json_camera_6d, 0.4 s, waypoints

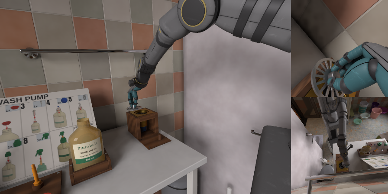R -59 40 692, 5 98 21, -59 -14 79, 10, tips 13 27 104, 18 50 106, 3 50 105. Base. Camera 338, -7 -98 -20
{"arm": {"position": [-0.059, 0.040, 0.692], "rotation": [-0.803, 0.164, -0.573, -0.594, -0.143, 0.791], "gripper": 0.010, "thumb": [0.013, 0.027, 0.104], "index": [0.018, 0.050, 0.106], "middle": [0.003, 0.050, 0.105]}, "base": [0.000, 0.000, 0.000]}

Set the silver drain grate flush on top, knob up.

{"arm": {"position": [-0.024, 0.053, 0.724], "rotation": [-0.812, 0.164, -0.560, -0.581, -0.145, 0.801], "gripper": 0.000, "thumb": [0.014, 0.040, 0.101], "index": [0.017, 0.041, 0.103], "middle": [0.003, 0.047, 0.103]}, "base": [0.000, 0.000, 0.000]}
